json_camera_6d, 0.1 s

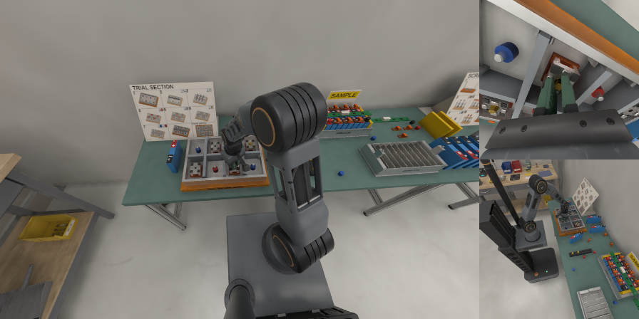R -26 17 746, 1 57 82, -74 55 -38, 12. Base. Head -5 56. Camera 718, 0 -56 -83
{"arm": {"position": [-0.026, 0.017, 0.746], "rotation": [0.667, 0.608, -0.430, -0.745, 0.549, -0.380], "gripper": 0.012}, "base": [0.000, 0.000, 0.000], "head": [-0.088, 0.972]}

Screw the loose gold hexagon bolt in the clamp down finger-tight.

{"arm": {"position": [-0.026, 0.017, 0.745], "rotation": [0.667, 0.608, -0.430, -0.745, 0.549, -0.379], "gripper": 0.022}, "base": [0.000, 0.000, 0.000], "head": [-0.089, 0.970]}
